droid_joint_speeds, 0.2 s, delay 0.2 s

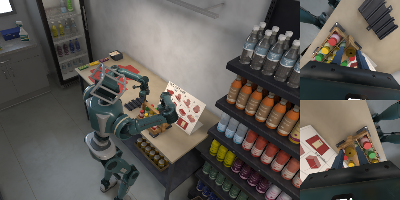R joints 127 39 -126 108 -66 73 164, 435 -185 1040, 0 -1 -100, -95 31 0, 38. L joints 98 27 -89 102 -82 93 -163, 430 71 1039, 0 0 -100, 84 54 0, 38. Torso joints 414. Base. Camera -511 -1102 2331, 50 58 -65, 77 -63 3

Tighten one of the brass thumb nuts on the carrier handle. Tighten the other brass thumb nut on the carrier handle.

[-0.17, 0.10, 0.24, 0.01, -0.15, 0.16, -1.91, 0.66, 0.12, -0.01, -0.14, -0.02, 0.09, -0.11, 1.91, 0.66, -0.001, 0.000, 0.000, 0.00]
